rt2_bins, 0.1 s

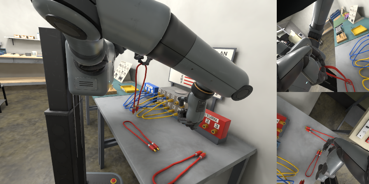R 433 -242 1057, -27 83 -50, 15 -47 -87, 30, tips 17 15 108, 27 78 109, 6 44 75, -13 40 67. L 282 22 1203, -15 12 -98, 75 -63 -19, 0, tips 18 -32 108, 24 -48 109, 6 -45 63, -14 -43 56. Base. Camera 226 -708 1279, 7 95 -30, 100 -5 8

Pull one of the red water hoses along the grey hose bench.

0 128 128 128 128 128 128 177 128 128 128 128 128 128 128 128 128 128 128 128 128 128 128 128 128 128 255 128 128 128 128 128 128 128 128 128 128 128 128 128 128 128
